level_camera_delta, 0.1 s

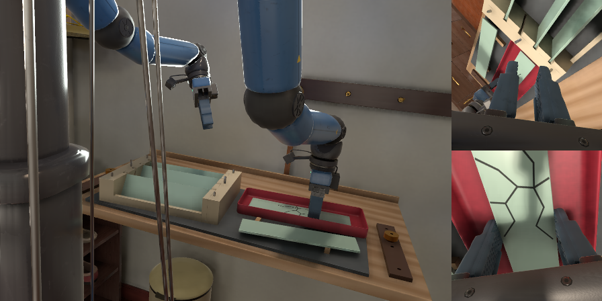R 267 364 819, -1 100 0, 27 0 96, 60. L -36 178 958, 27 82 -51, -4 54 84, 22. Base. Camera 390, 2 26 97, 100 -9 0

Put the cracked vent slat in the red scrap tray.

R499501499500500500515 L500500500500500500500 B500500500
